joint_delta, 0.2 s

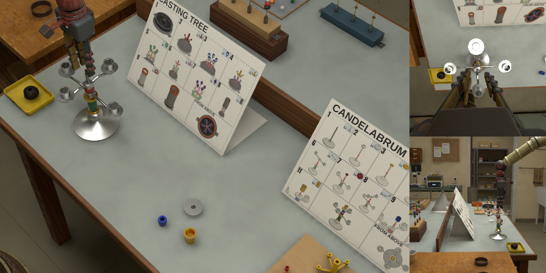R joints 8 11 28 85 0 55 -18, 615 -83 247, 1 0 -100, 16 -99 0, 36. Torso joints 245. Camera 201 -1184 1382, 37 50 -78, 81 -58 1

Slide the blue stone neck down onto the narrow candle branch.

R526497479484500543475506
